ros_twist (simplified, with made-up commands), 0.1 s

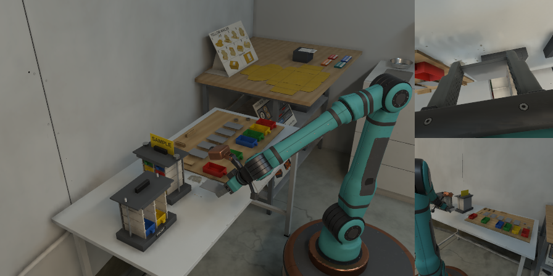R 559 129 95, 62 -27 -74, 40 92 0, 58. Base. Camera 349 1400 1045, 18 -86 -48, -98 -20 -2

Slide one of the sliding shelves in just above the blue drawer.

twist: {linear: {x: 0.081, y: 0.234, z: 0.000}, angular: {x: 0.00, y: 0.00, z: 0.00}}
gripper: {position: 0.049}
cmd_vel: {linear: {x: 0.000, y: 0.000}, angular: {z: 0.00}}
